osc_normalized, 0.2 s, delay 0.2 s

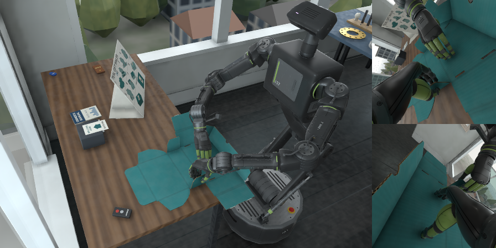R 493 -18 14, 8 1 -100, 16 99 2, 96, tips 16 -13 122, 21 106 124, 4 108 125, -13 107 121, -28 104 102. L 585 121 52, 21 3 -98, -6 100 2, 12, tips 15 -34 125, 21 -63 125, 4 -59 126, -12 -61 122, -28 -62 109. Base. Camera 1064 841 1134, -36 -66 -66, -89 45 3

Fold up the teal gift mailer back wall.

[0.000, 0.000, 0.000, 0.000, 0.000, 0.000, -0.88, -0.007, 0.004, -0.001, 0.000, 0.000, 0.000, 0.001, -0.007, 0.002, 0.000, 0.000, 0.000, 0.000, 0.000, 0.000, 0.000, 0.000, 0.000, 0.000, 0.000, 0.000, 1.00, 0.000, -0.009, 0.003, 0.000, 0.019, 0.000, 0.000, 0.009, 0.003, 0.000, 0.019, 0.000, -0.004, 0.020, 0.000, 0.000, 0.000, 0.000]
